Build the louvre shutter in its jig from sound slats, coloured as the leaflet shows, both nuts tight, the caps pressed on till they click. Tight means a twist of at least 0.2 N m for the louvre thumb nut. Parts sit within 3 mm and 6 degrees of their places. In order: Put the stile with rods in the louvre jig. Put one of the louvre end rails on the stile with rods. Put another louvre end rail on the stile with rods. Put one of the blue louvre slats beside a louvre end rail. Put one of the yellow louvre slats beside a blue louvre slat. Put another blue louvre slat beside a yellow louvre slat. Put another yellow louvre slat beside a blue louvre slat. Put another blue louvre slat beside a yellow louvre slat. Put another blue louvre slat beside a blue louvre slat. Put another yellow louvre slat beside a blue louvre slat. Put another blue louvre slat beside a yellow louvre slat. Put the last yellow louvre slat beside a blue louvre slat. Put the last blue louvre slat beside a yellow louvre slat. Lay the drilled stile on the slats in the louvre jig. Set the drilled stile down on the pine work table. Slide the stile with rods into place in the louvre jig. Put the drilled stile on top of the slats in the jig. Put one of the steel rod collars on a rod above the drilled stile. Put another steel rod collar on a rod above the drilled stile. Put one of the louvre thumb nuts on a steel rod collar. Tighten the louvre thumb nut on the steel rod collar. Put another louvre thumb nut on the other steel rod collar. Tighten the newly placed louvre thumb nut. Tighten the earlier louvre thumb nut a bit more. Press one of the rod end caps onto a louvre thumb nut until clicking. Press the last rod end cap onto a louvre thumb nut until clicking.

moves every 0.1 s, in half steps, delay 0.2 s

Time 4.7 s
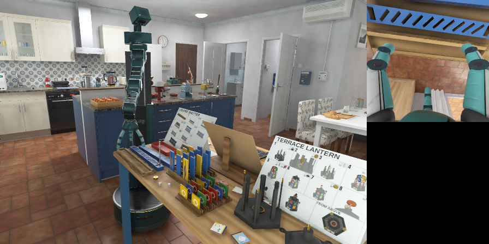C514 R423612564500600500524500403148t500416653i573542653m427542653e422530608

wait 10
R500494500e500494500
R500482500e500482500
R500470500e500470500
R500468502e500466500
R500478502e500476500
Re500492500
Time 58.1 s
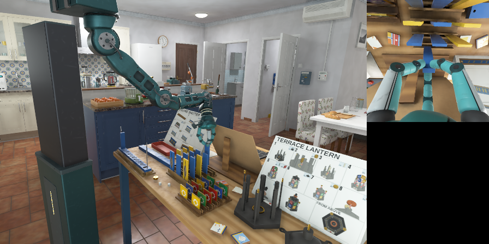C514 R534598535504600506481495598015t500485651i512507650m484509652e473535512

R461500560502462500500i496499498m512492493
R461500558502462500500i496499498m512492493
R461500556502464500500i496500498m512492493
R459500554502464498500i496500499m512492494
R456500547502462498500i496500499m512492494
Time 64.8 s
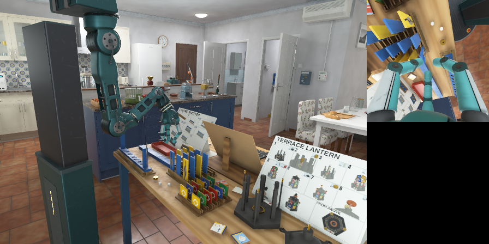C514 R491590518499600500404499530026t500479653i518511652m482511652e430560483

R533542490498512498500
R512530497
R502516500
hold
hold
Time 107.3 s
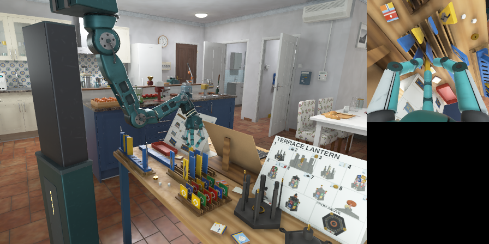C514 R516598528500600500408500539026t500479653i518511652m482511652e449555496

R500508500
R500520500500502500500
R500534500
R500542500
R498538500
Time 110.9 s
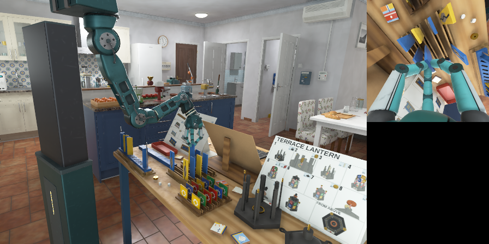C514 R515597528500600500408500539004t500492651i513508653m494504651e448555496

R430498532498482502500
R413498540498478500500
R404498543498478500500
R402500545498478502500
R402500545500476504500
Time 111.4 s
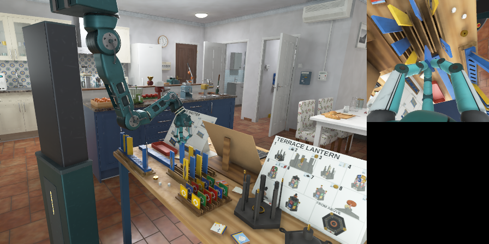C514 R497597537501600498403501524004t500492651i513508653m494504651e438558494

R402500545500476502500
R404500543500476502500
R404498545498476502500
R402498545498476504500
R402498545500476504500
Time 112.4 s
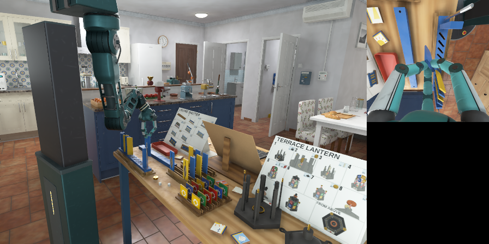C514 R445596560501600495402500481004t500492651i513508653m494504651e425558497

R410502542498480502500
R423506535498482502500
R453514521500488502500
R481520508
R496516500
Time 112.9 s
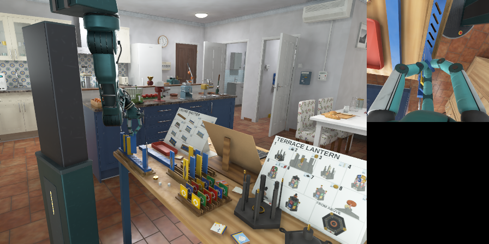C514 R424598569501600494407499464004t500492651i513508653m494504651e419556504

hold
hold
hold
R500506502
R500512500
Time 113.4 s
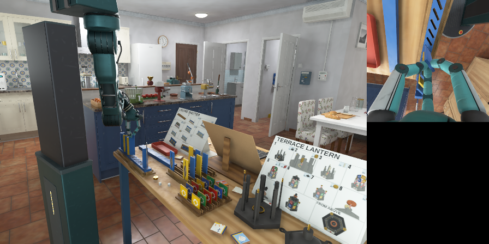C514 R424600569500600494407498464004t500492651i513508653m494504651e419556503

R500516500
R500518500
R500516500
R500512500
hold
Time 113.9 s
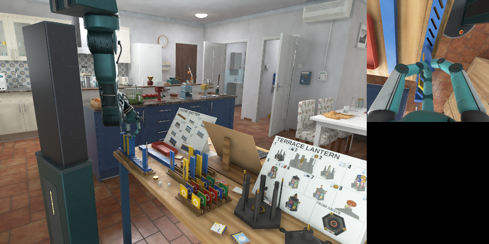C514 R424604570500600494407498464004t500492651i513508653m494504651e419557503

hold
hold
R500500498t500505497i489493494m507496495
R500500496t500499499i494496497m501499498
R499498494t500493501i499500499m494503500
R499496494t500492502i501501500m492504502
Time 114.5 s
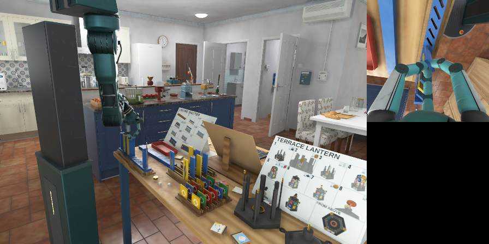C514 R424605569500600494407498464005t500491651i513508653m493504651e419557502

R498488496502496500500t500492502i501501500m492505502
R500474498502492500500
R504450498504488500500t500499500m498501500
R513432495508486501500t500498500i502501500m498501500
R542436485508494501500t500497500i504502500m497502500
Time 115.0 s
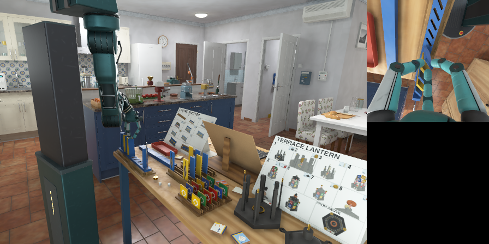C514 R424599568500600496409499459018t500482653i515508653m485509653e419557501

R574456475504508500500
R592478469502518500500t500498500
R599494468500524500500
R601500468500526498500
R601502466498526498500
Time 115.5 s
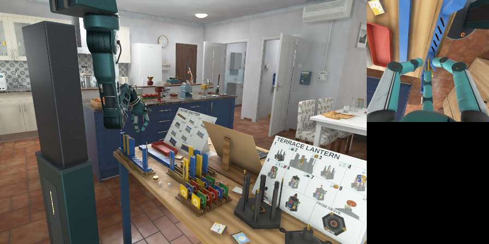C514 R442589562499600500406499467026t500479653i518510653m482511653e424559496

R601502466498526498500
R601502466500526498500
R601500468500526498500
R599500468500526500500
R601502468498526500500
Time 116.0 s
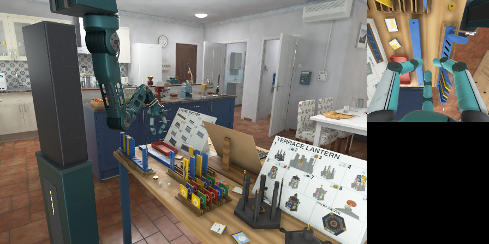C514 R469589553500600500401500490026t500479653i518511653m482511653e431559495

R601502468498526498500
R601500468500526498500
R601500468500526498500
R601500466500526498500
R601500466498526498500
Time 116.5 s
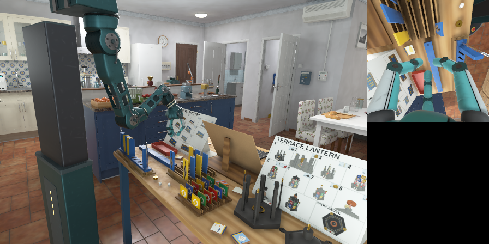C514 R495589545499600500401499513026t500479653i518511653m482511653e441556499

R601500466498526498500
R597504467500526498500
R582520472500522498500
R563538479500516498500
R534540488
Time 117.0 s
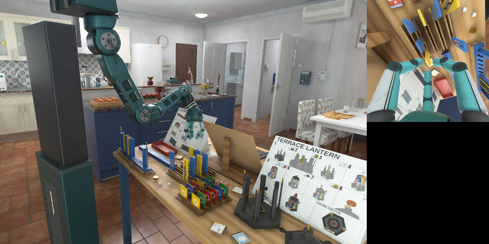C514 R520591536499600500407499536026t500479653i518511653m482511653e455551502

R512530497500504498500
R500516500
R498506500
hold
hold
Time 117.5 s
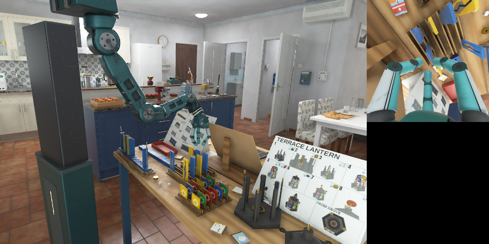C514 R525598535500600500408500540026t500479653i518511653m482511653e457550502

R500510500
R500520500
R498534500
R498542500
R498540500
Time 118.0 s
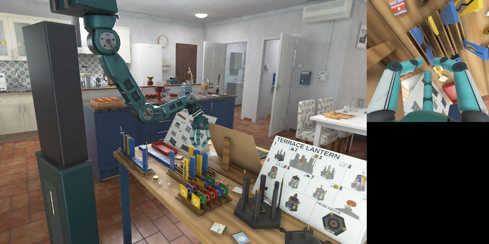C514 R525602534500600500408500540026t500479653i518511653m482511653e456550502

R500528500
R500514500
hold
hold
Rt500503500i497498500m503498500
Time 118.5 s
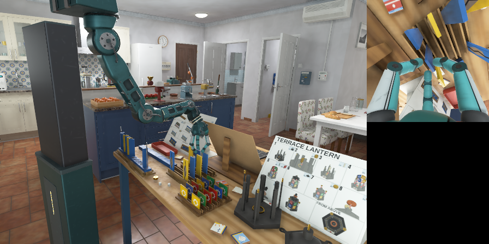C514 R525608534500600500408500540026t500479653i518511653m482511653e456551501

Rt500505500i495497500m505497500
Rt500505500
Rt500505500i495497500m505497500
Rt500505500i495497500m505497500
Rt500505500i495497500m505497500
Rt500506499i499499499m501499499
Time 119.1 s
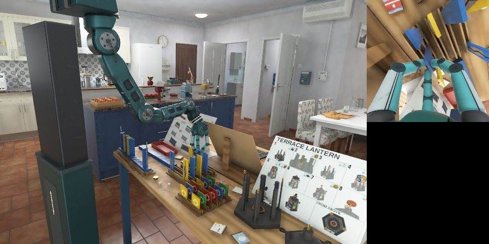C514 R525608534500600500408500540012t500486653i513507653m488507653e456551501

Rt500506499
Rt500502499i496498498m502499499
Rt500503498i490494496m507496497
Rt500505497i486492493m511494495
Rt500508495i484491491m512493493
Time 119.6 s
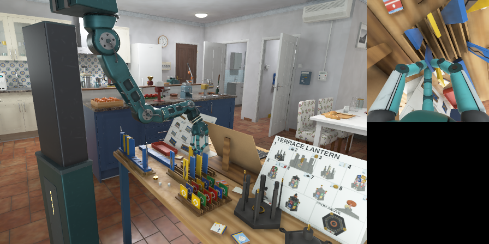C514 R525608534500600500408500540008t500490653i513507654m490506652e456551501

R500498500t500508496m510495494
R500490500i485492492m510494494
R500480500
R500464500
R500452500
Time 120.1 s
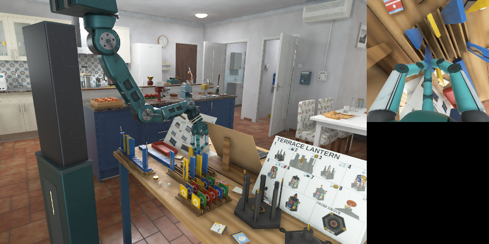C514 R525606534500600500408500540004t500491651i512507654m493504651e456551501

R500456500
R500472500
R500488500
R500496500
hold
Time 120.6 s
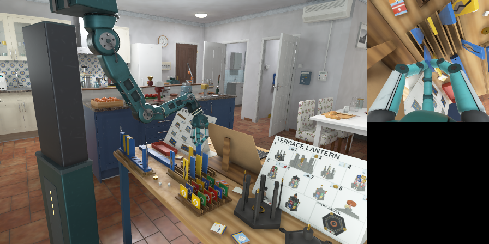C514 R525597534500600500408500540004t500492651i513507654m493504651e457550502

hold
R489500495495500507500
R476500497490500513500
R459500523491500511500
R445500556495500505500
R436500579
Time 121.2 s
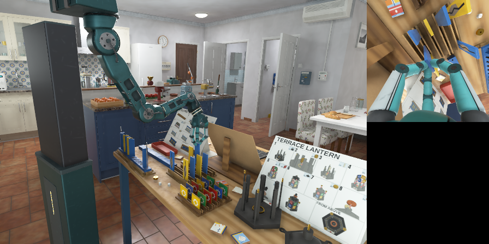C514 R521597534494600496408496540004t500492651i513507654m493504651e457549504

R431500584500500502500
R419500573500492502500
R409498556500484502500
R397498534500476500500
R391498521500470500500
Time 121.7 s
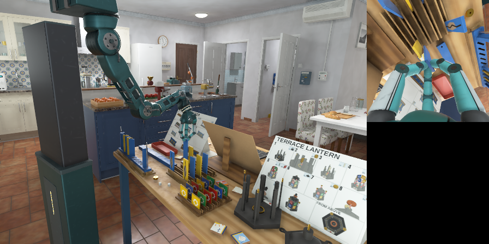C514 R503598553493600494407496536004t500492651i513507654m493504651e449550511

R388498513500468502500
R388498513502468502500
R387498515502466502500
R389500515500466502500
R390500513500468502500
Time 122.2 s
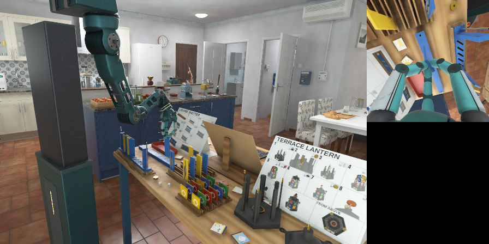C514 R474597558495600493401496510004t500492651i513507654m493504651e434556504

R388500513500468502500
R388498513500468502500
R390498513500468502500
R398500514500470502500
R410504513500472502500
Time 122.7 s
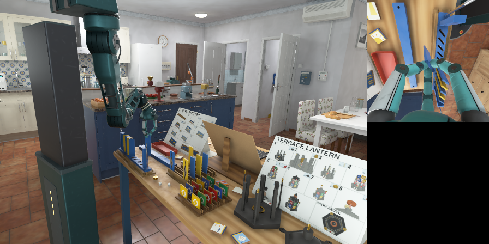C514 R444596562498600491402496480004t500492651i513507654m493504651e424558500

R442514509500482502500
R475522503
R496518500
hold
hold
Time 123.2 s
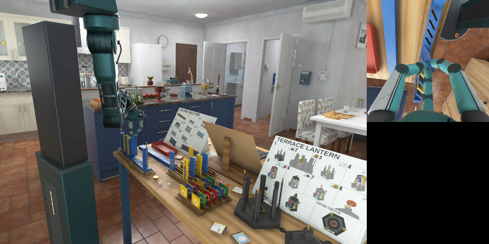C514 R428600564499600490407495464004t500492651i513507654m493504651e421558499

R500500500
hold
R498506500
R500512498
R500516498
R500516500
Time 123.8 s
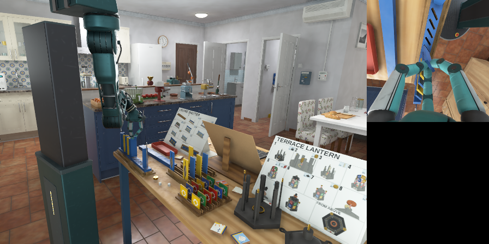C514 R428601564498600491407495464004t500492651i513507654m493504651e421558499

R500514500
R500510500
R500506500
R500502500
hold
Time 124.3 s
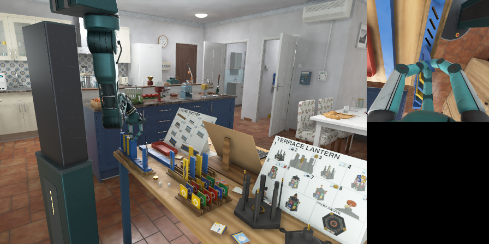C514 R428604564498600491407495464004t500492651i513507654m493504651e421558498

hold
R500500498t500505497i486492492m507496495
R498500496t500500499i493496495m501499498
R498498496t500494501i499500498m495503501
R498496496500498500500t500492501i502501499m493504502
R500486496502496500500t500492501m492505502
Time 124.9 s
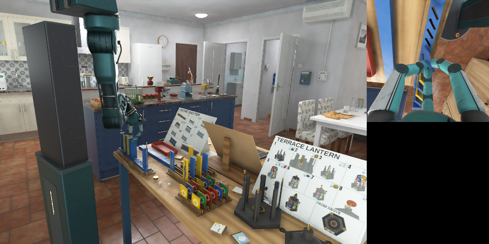C514 R428605563498600491407495464005t500491651i513508653m493504651e421558498

R500472498504494498500t500495501m494504502
R506446499510488499500t500499500m498501500
R517428496512486497500t500498500i503502500m498501500
R548438490510498497500t500496500i504502500m497502500
R581462483506514499500
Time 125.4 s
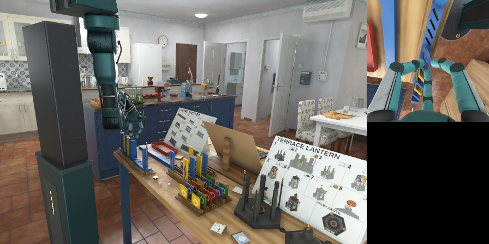C514 R429596563499600496409498458018t500482652i515508653m485509653e421559495

R603484480502526500500t500498500m498501500
R609496481500530500500
R609500483500532500500
R609502483498534498500
R609502481498534498500
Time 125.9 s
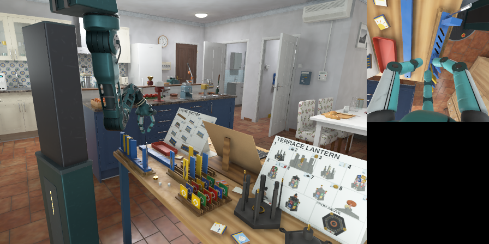C514 R451589558499600500404499474026t500479652i518511653m482511653e427559495

R609502481500532498500
R609502481500532498500
R609502481500532498500
R609500483500532498500
R609500483500534498500
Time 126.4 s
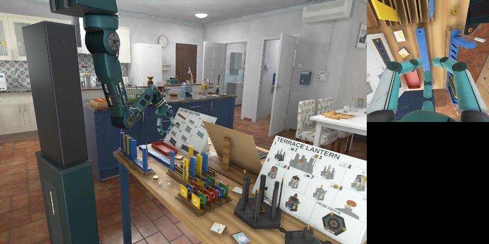C514 R480589553499600500400499503026t500479652i518511653m482511653e436557500

R607502483498534498500
R605504482498532498500
R591520483500526498500
R572536486500520498500
R541540493500512498500
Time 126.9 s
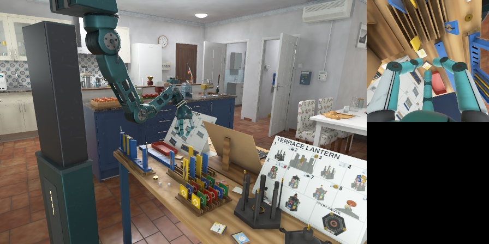C514 R508590548499600500405499532026t500479652i518511653m482511653e451551507

R516532498500506498500
R500518500
hold
hold
R500500500
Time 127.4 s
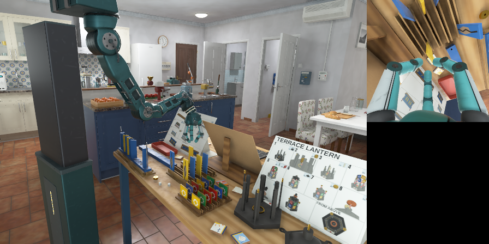C514 R516598547500600500408500539026t500479652i518511653m482511653e454549507

R500502500
R500510500
R500520500
R498532498
R498542498
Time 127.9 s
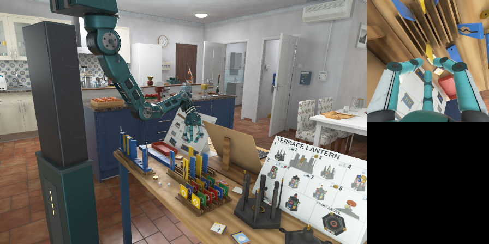C514 R516599547500600500408500539026t500479652i518511653m482511653e453550507

R498538498
R500526500
R500514500
hold
hold
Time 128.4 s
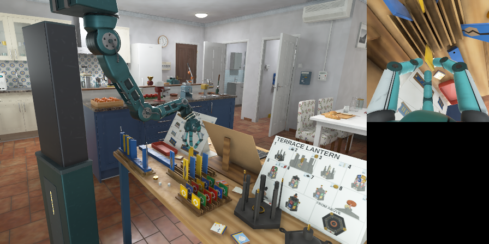C514 R515608547500600500408500539026t500479652i518511653m482511653e453550507

Rt500503500i497498500m503498500
Rt500505500i495497500m505497500
hold
Rt500505500i495497500m505497500
Rt500505500i495497500m505497500
Rt500505500i495497500m505497500
